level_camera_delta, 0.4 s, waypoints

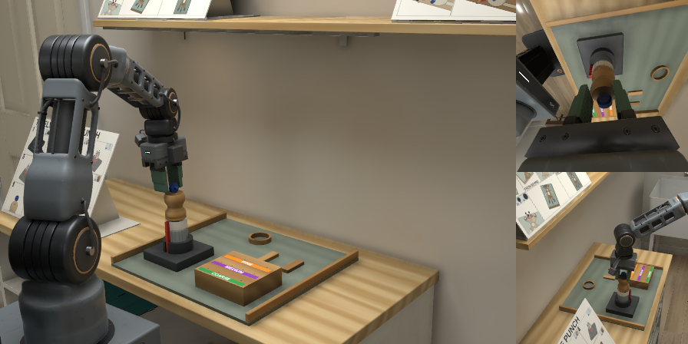R -221 424 1371, 5 100 -2, 62 -1 78, 34. Camera 1464, -1 28 96, 100 3 0

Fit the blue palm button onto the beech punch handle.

R500501500500500500466
